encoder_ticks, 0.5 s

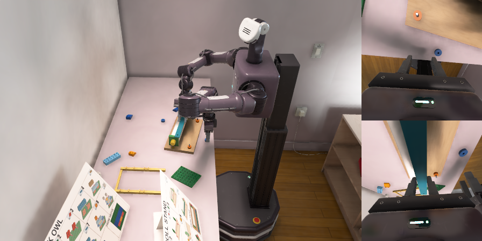R joints 61 47 -69 118 -68 -10 70, 411 -38 126, 8 49 -87, -99 16 -1, 27. L joints 97 20 -112 133 -71 -9 21, 263 60 88, 0 0 -100, 1 -100 0, 51. Torso joints 699. Base. Camera 338 1364 1177, 5 -80 -60, -100 -5 -1
2740,2587,1258,3395,1271,1934,2849,27,3149,2277,774,3562,1236,1949,2286,51,699,0,0,2048

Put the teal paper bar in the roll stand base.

2642,2651,1202,3498,1370,1829,2830,0,3148,2277,773,3560,1237,1950,2285,51,699,0,0,2048
